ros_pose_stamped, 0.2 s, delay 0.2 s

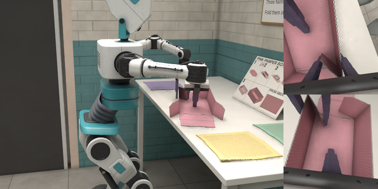R 468 -45 19, 14 40 -90, 95 -32 0, 0. L 440 83 30, 0 0 -100, -95 32 0, 56. Base. Camera -202 -1582 536, 22 94 -27, 97 -22 1
right_pose: {position: {x: 0.4678, y: -0.0446, z: 0.0187}, orientation: {x: -0.793, y: -0.568, z: -0.180, w: 0.126}}
right_gripper: {position: 0.0000}
left_pose: {position: {x: 0.4398, y: 0.0830, z: 0.0297}, orientation: {x: -0.581, y: 0.814, z: 0.002, w: 0.002}}
left_gripper: {position: 0.0564}
base: {forward: 0.0000, left: 0.0000, turn_left: 0.000}

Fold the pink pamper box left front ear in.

right_pose: {position: {x: 0.4674, y: -0.0445, z: 0.0120}, orientation: {x: -0.793, y: -0.569, z: -0.177, w: 0.126}}
right_gripper: {position: 0.0002}
left_pose: {position: {x: 0.4405, y: 0.0840, z: 0.0291}, orientation: {x: -0.581, y: 0.814, z: 0.002, w: 0.002}}
left_gripper: {position: 0.0485}
